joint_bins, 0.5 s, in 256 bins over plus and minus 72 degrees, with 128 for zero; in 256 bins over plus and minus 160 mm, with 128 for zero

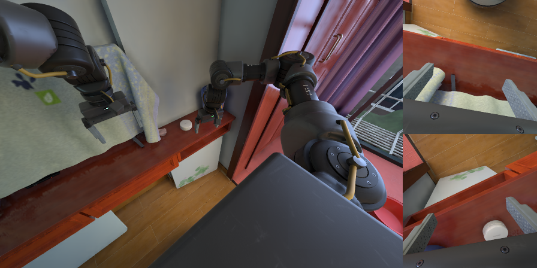R joints 98 59 -102 113 -76 -3 155, 490 -383 117, 14 6 -99, 20 98 9, 110. L joints 134 -14 -133 82 -39 50 -168, 526 -36 284, 0 0 -100, 0 100 0, 110. Torso joints 678. Camera 113 -50 609, 53 -42 -73, -62 -79 0

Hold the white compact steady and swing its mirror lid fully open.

136 121 118 125 127 126 129 255 128 128 128 128 128 127 128 255 130
